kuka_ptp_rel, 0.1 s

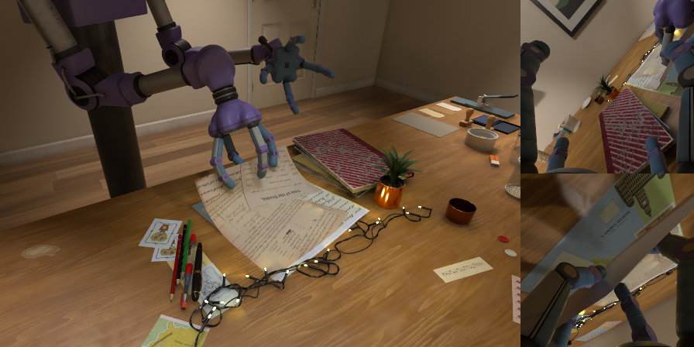R joints 10 -8 98 9 -99 56, 640 -271 71, 43 -23 -87, 78 -40 48, 24, tips 0 -15 179, 73 0 179, 0 29 183, -72 0 179. L joints 10 5 90 103 -70 32, 677 65 223, 53 -85 -7, -85 -53 -2, 195, tips 0 110 179, 110 0 179, 0 -110 179, -110 0 179. Camera 864 -955 505, -24 82 -52, 96 29 2

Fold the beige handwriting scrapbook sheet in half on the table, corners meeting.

R: PTP_REL {A1 0.17, A2 0.18, A3 -0.03, A4 0.26, A5 -0.19, A6 0.09}
R: GRIP(11.8)
R: SET_middle({middle_x 0.0, middle_y -4.0, middle_z -1.0})
